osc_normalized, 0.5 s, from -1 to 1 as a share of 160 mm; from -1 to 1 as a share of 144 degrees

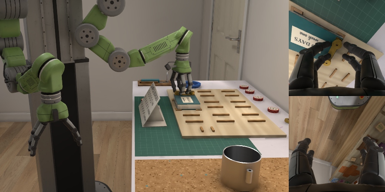R 404 -140 30, 0 0 -100, 0 100 0, 126, tips 18 -74 147, 18 74 147, -18 74 147, -18 -74 147. L 174 503 60, 0 0 -100, -100 0 0, 31, tips 18 24 146, 18 -24 146, -18 -23 146, -18 23 146. Base. Camera 1339 -315 490, -84 45 -31, 47 88 0

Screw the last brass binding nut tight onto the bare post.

[0.000, 0.000, 0.000, 0.000, 0.000, 0.000, -1.00, 0.000, 0.000, 0.000, 0.000, 0.000, 0.000, 0.000, 0.000, 0.000, 0.000, 0.000, 0.000, 0.000, 0.000, 0.000, 0.000, 0.000, 0.000, 0.85, 0.000, -0.064, -0.013, 0.000, 0.100, -0.023, 0.000, 0.098, -0.025, 0.000, -0.093, -0.026, 0.000, 0.000, 0.000]
